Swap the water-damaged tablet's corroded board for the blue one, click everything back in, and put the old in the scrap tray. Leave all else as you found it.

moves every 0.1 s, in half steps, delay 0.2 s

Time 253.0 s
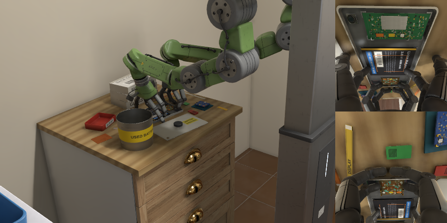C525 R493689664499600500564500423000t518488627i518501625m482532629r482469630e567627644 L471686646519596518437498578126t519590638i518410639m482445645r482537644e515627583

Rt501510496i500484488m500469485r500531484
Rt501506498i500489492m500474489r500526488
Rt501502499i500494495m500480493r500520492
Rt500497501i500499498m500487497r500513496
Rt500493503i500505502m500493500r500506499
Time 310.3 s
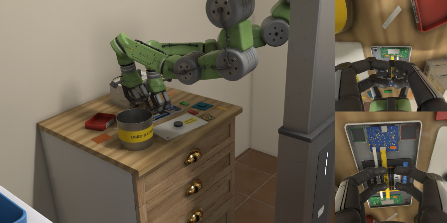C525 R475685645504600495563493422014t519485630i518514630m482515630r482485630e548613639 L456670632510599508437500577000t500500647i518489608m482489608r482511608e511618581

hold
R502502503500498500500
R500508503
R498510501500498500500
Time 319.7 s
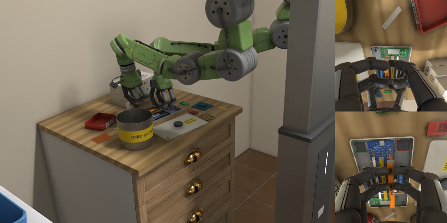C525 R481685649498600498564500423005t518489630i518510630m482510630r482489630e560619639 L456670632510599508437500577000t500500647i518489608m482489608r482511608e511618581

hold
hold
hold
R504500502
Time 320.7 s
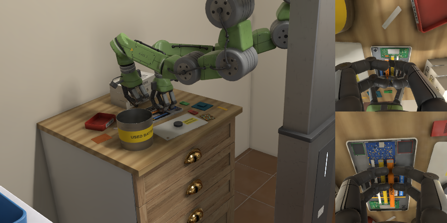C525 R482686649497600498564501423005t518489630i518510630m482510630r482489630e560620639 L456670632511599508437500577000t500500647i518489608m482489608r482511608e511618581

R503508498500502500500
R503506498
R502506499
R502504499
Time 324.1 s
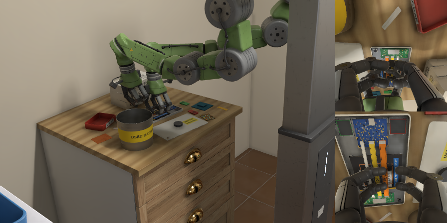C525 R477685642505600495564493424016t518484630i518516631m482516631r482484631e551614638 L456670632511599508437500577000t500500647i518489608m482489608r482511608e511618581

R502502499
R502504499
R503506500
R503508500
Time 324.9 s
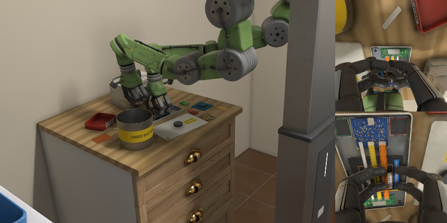C525 R477688642504600495564493424016t518484630i518516631m482516631r482484630e551615638 L456670632511599508437500577000t500500647i518489608m482489608r482511608e511618581

R504514499t500499501
R504514499
R506514498
R506512498t500498503
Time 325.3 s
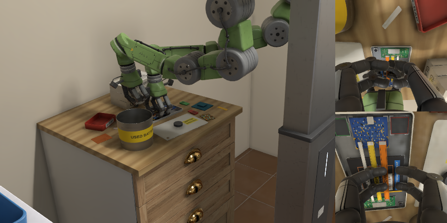C525 R477688642504600495564494424014t518486629i518516631m482516631r482485629e551615638 L456670632510599508437500578000t500500647i518489608m482489608r482511608e511618581

R506504498t500497503r500498503
R506494498t500497504r500497504
R506484498t500497503
R504476499
R504470499t500500499r500500499
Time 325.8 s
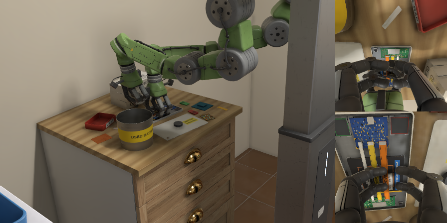C525 R477687642504600495564493424017t518483632i518516631m482516631r482483632e551615638 L456670632511599508437500577000t500500647i518489608m482489608r482511608e511618581

R506470501t500501499
R503480500
Rt500501499r500501499
hold
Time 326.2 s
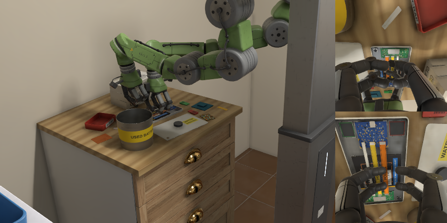C525 R478682642504600495564493424017t518483631i518516631m482516631r482483631e552613638 L456670632511599508437500577000t500500647i518489608m482489608r482511608e511618581

R503498500
hold
R507498500498502501500t500499500i500501500m500501500r500499500
R527500502500516500500e524520502 Le498498501
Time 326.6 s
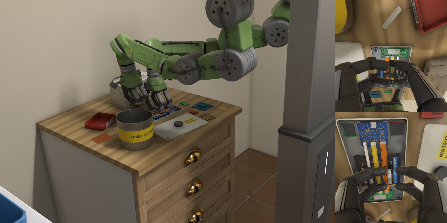C525 R477682642505600495564493424016t518484630i518516631m482516631r482484631e552613638 L456670632511599508437500577000t500500647i518489608m482489608r482511608e511618581

R549502508502530499500 Le498506501
R563504510502538499500
R563502510502538499500
R562502509502538499500
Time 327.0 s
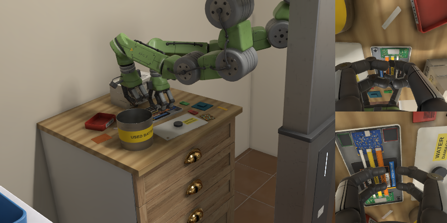C525 R485682643504600495550493414018t518483631i518517631m482517631r482483631e560618638 L456670632511599509437500577000t500500647i518489608m482489608r482511608e511619581

R562502509502540499500
R562504509502540499500
R560504510500538497500
R560504510500538497500
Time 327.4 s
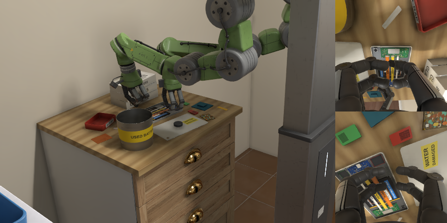C525 R496683645502600495527494404018t518483631i518517631m482517631r482483631e573621637 L456670632511599508437500577000t500500647i518489608m482489608r482511608e511619581

R562504509502540499500
R562504509502540499500
R562504509502538499500
R562504509502538499500
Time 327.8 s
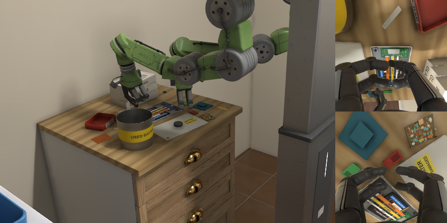C525 R510684647501600495495495400018t518483631i518517631m482517631r482483631e585622636 L456670632511599508437500577000t500500647i518489608m482489608r482511608e511619581

R562504509502538499500
R560504510502540499500
R560504510502540499500
R560504507503538498500
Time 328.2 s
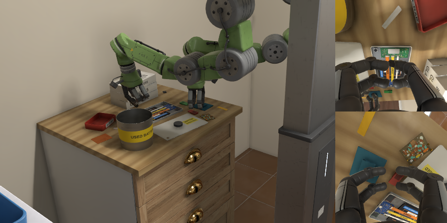C525 R520685648500600496472496404018t518483631i518517631m482517631r482483631e597622635 L456670632511599508437500577000t500500647i518489608m482489608r482511608e511619581

R560504507504538499500
R562504509503538500500
R562504509502538499500
R562502509502540499500
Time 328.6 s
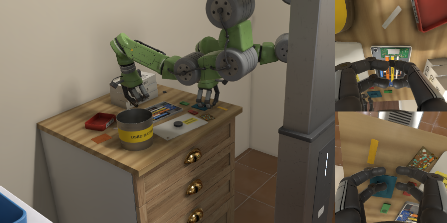C525 R532685650500600498446498416018t518483631i518517631m482517631r482483631e609621632 L456670632511599508437500577000t500500647i518489608m482489608r482511608e511619581

R556502508503536500500
R535502504503522500500
R516502501502508499500
hold
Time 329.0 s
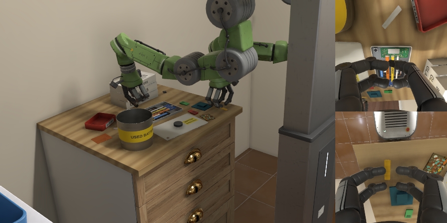C525 R545686652499600500425499434018t518483631i518517631m482517631r482483631e618619629 L456670632511599508437500577000t500500647i518489608m482489608r482511608e511619582

hold
R499498498500500500500
hold
R502504499
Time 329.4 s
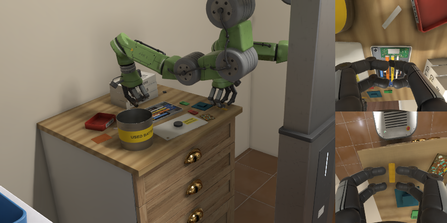C525 R545686652500600500425499434018t518483631i518517631m482517631r482483631e618619629 L456670632511599508437500577000t500500647i518489608m482489608r482511608e511619582

R500512497502500499500
R499516498e495516504 Le498498501
R499512498e497518502 Le498496501
R500508500e500516500 Le500496500
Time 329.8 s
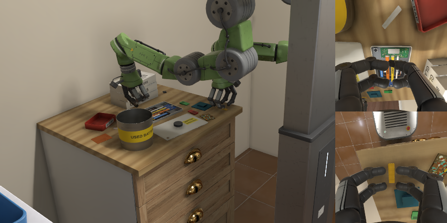C525 R544688652500600500425500434018t518483631i518517631m482517631r482483631e618620629 L456670632510599508437500577000t500500647i518489608m482489608r482511608e511619582

R502506499
R503508498
R502508499
hold
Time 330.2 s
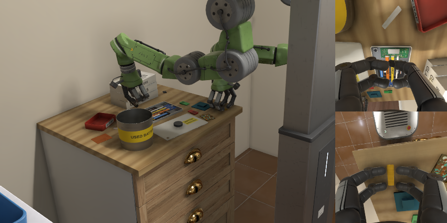C525 R544690652500600500425500434018t518483631i518516631m482517631r482483631e618622629 L456670632511599508437500578000t500500647i518489608m482489608r482511608e511618581

hold
hold
Rt500503500i500498500m500498500r500502500
Rt500505500i500496500m500495500r500505500
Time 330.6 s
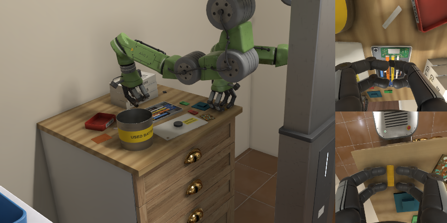C525 R544690652500600500425500434017t518483630i518516630m482516630r482483630e618622629 L456670632510599508437500577000t500500647i518489608m482489608r482511608e511618582

hold
Rt500504501i500496501m500496501r500504501
Ri500496501m500496501r500504501
Rt500498501i500501501m500500501r500504501
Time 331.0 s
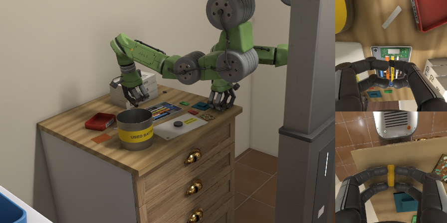C525 R544690652500600500425500434009t518488630i518513630m482512630r482487630e618622629 L456670632511599508437500577000t500500647i518489608m482489608r482511608e511618582

Rt500500499i500498498m500498498r500502498
Rt500501498i500495497m500495497r500505497
hold
Ri500496498 L502498499
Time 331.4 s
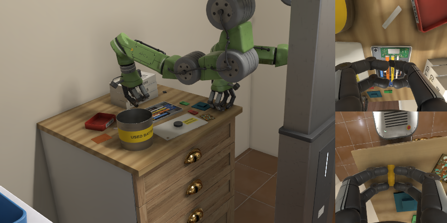C525 R544690652500600500425500434009t518488630i518512630m482512630r482488630e618622629 L456670632510599508437500577000t500500647i518489608m482489608r482511608e511618582

hold
R504500499
R504494499
R503486498
R502482499r500505497
R499482498
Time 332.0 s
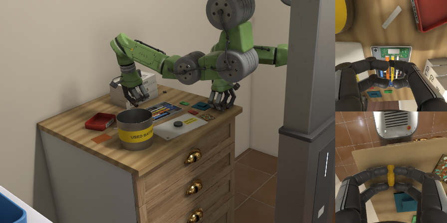C525 R544689652500600500425500434009t518487630i518512630m482512630r482487631e618622629 L456670632511599508437500577000t500500647i518489608m482489608r482511608e511618581

R487482500
R452486503
R417492510500502500500
R400496510
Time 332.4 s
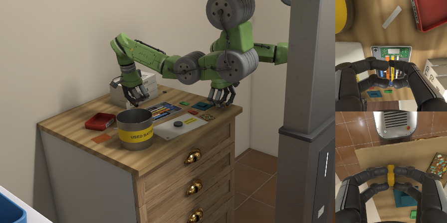C525 R540686652500600500425500434009t518487630i518512630m482512630r482487630e614621630 L456670632510599508437500577000t500500647i518489608m482489608r482511608e511618581

R404498509
R410498507
R412498506
R413498508
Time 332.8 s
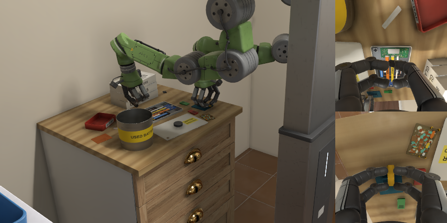C525 R522685655501600500424501435009t518487630i518512630m482512630r482487630e595622636 L456670632510599508437500577000t500500647i518489608m482489608r482511608e511618581

R413498508
R412498509500502503500
R412498509
R412500509
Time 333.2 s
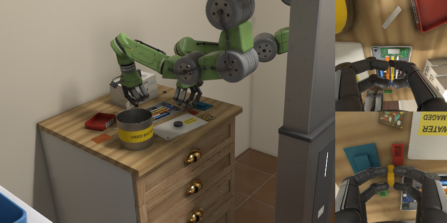C525 R502685657501600500424500435009t518487630i518512630m482512630r482487630e576620639 L456670632510599508437500577000t500500647i518489608m482489608r482511608e511618581

R418500507501500502500
R448498504
hold
hold
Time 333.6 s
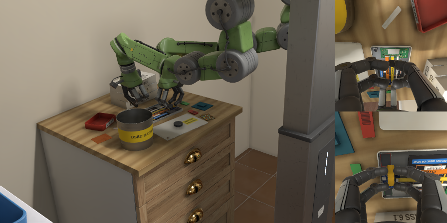C525 R486685658501600500423501436009t518487630i518512630m482512630r482487630e560615642 L456670632510599508437500577000t500500647i518489608m482489608r482511608e511618581

R506498501
hold
hold
hold
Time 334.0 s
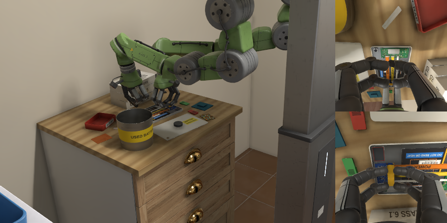C525 R485685658500600500424500436009t518487630i518512630m482512630r482487630e561615642 L456670632510599508437500577000t500500647i518489608m482489608r482511608e511618581

hold
R502500499
hold
hold
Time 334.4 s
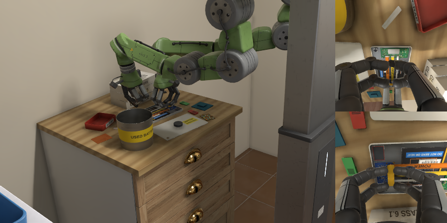C525 R485685658500600500423500436009t518487630i518512630m482512630r482487630e561616642 L456670632511599508437500577000t500500647i518489608m482489608r482511608e511618581

hold
R503500500
hold
R503500500
